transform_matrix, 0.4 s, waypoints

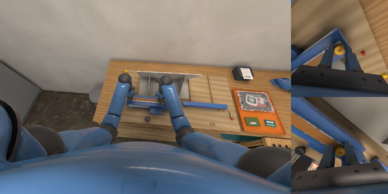R 507 -77 906, 0 0 -100, 73 -68 0, 29. L 501 160 905, 0 0 -100, 71 70 0, 32. Base. Camera 94 6 1711, 46 4 -89, 9 -100 0
right matrix: 0.679 0.734 -0.003 0.507 0.734 -0.679 -0.001 -0.077 -0.002 -0.002 -1.000 0.906; gripper: 0.029
left matrix: -0.702 0.712 0.002 0.501 0.712 0.702 0.000 0.160 -0.001 0.001 -1.000 0.905; gripper: 0.032
base: 0.000 0.000 0.000

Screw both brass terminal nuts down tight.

right matrix: 0.680 0.733 -0.002 0.507 0.733 -0.680 -0.002 -0.077 -0.003 0.000 -1.000 0.906
left matrix: -0.994 -0.106 0.001 0.501 -0.106 0.994 0.002 0.163 -0.001 0.002 -1.000 0.906
